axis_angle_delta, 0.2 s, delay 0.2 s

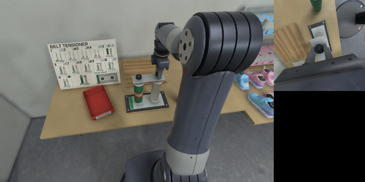R 503 -39 244, 0 -1 -100, -100 0 0, 30. Base. Head -8 51. Camera 16 142 729, 62 -9 -78, -14 -99 0

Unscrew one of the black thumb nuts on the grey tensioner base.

position: 0.0 0.0 0.1; rotation: 0.01 0.02 1.00 54.0; gripper: 2.0
base: 0.0 0.0 0.0
head: -0.1 -0.1
